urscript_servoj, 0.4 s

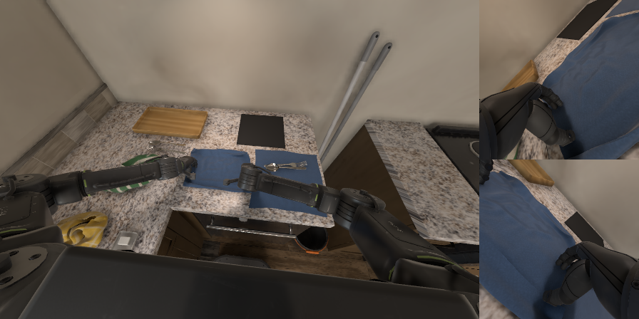R joints 45 18 -83 98 10 -79 78, 466 19 926, 1 0 -100, 100 6 1, 48, tips 13 7 104, 18 67 105, 3 67 105, -11 68 102, -23 70 92. L joints 48 62 -85 109 20 -48 72, 478 255 926, 1 0 -100, -100 6 -1, 48, tips 13 -8 104, 18 -67 105, 4 -70 105, -11 -68 102, -23 -69 92. Torso joints 881. Base. Head 6 54. Camera 125 8 1541, 58 6 -81, 10 -100 0
servoj([0.7867, 0.3207, -1.4423, 1.7177, 0.1804, -1.3833, 1.3680]) # right
rq_move(103) # right
set_thumb([0.013, 0.007, 0.104]) # right
set_index([0.018, 0.067, 0.105]) # right
set_middle([0.003, 0.067, 0.105]) # right
set_ring([-0.011, 0.068, 0.102]) # right
set_little([-0.023, 0.070, 0.092]) # right
servoj([0.8348, 1.0773, -1.4783, 1.9068, 0.3484, -0.8358, 1.2493]) # left
rq_move(104) # left
set_thumb([0.013, -0.008, 0.104]) # left
set_index([0.018, -0.067, 0.105]) # left
set_middle([0.004, -0.070, 0.105]) # left
set_ring([-0.011, -0.068, 0.102]) # left
set_little([-0.023, -0.069, 0.092]) # left
set_torso([0.881])
set_base([0.000, 0.000, 0.0000])
set_head([0.0997, 0.9484])

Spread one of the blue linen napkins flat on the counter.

servoj([0.7762, 0.3255, -1.4480, 1.7311, 0.1671, -1.3901, 1.3764]) # right
rq_move(71) # right
set_thumb([0.014, 0.002, 0.104]) # right
set_index([0.018, 0.072, 0.105]) # right
set_middle([0.003, 0.073, 0.105]) # right
set_ring([-0.011, 0.073, 0.102]) # right
set_little([-0.023, 0.074, 0.092]) # right
servoj([0.8207, 1.0839, -1.4782, 1.9168, 0.3289, -0.8354, 1.2640]) # left
rq_move(53) # left
set_thumb([0.013, 0.002, 0.103]) # left
set_index([0.018, -0.073, 0.105]) # left
set_middle([0.003, -0.079, 0.104]) # left
set_ring([-0.011, -0.074, 0.102]) # left
set_little([-0.023, -0.075, 0.092]) # left
